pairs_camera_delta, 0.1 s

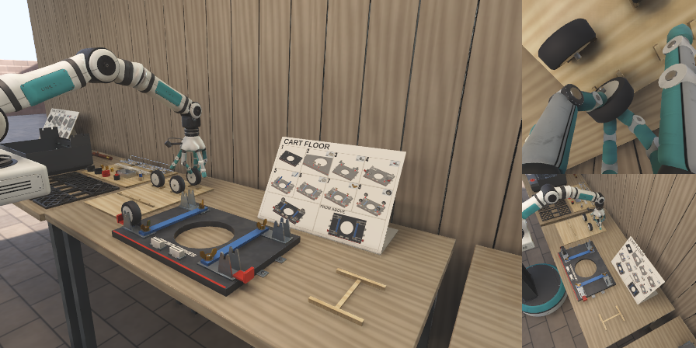R -287 -17 1402, -1 96 28, 60 -22 77, 21, tips 0 -18 145, 100 -33 140, 10 16 145, -10 16 145, -97 -32 142. Base. Camera 464, 1 -96 -28

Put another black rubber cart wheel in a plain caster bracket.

position x=+18 y=-21 z=-32 grip=-15 thumb thumb_x=+0 thumb_y=+29 thumb_z=-21 index index_x=+0 index_y=+0 index_z=+0 middle middle_x=-13 middle_y=-24 middle_z=-17 ring ring_x=+13 ring_y=-24 ring_z=-18 little little_x=+4 little_y=+1 little_z=+2 | base forward=+0 left=+0 turn_left=+0.0
